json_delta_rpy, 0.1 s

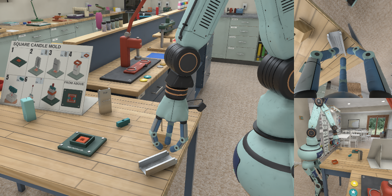R 264 169 88, 10 7 -99, -21 98 5, 25, tips 0 -20 147, 17 11 146, -17 11 146. Base. Camera 75 789 507, 35 -85 -39, -93 -38 0

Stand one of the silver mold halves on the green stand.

{"arm": {"position": {"x": -1.5, "y": -0.1, "z": -4.1}, "rotation": {"roll": -0.4, "pitch": -0.4, "yaw": 8.3}}}
